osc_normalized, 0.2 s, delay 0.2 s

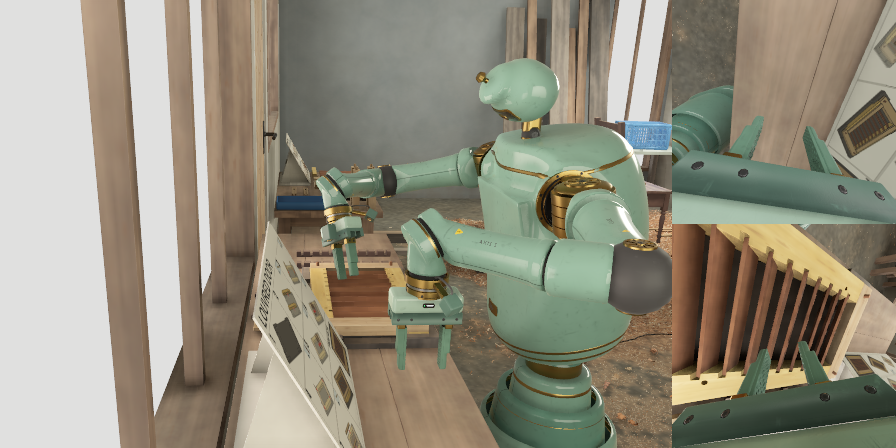R 487 -67 78, -14 46 -88, -48 74 47, 40. L 399 362 84, 0 0 -100, 100 1 0, 56. Base. Camera 598 1220 553, -6 -96 -27, -100 6 2

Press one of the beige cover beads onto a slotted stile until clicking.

[0.110, 0.019, -0.001, -0.077, -0.076, 0.208, 0.27, 0.000, 0.000, 0.000, 0.000, 0.000, 0.000, -0.02, 0.000, 0.000, 0.000]
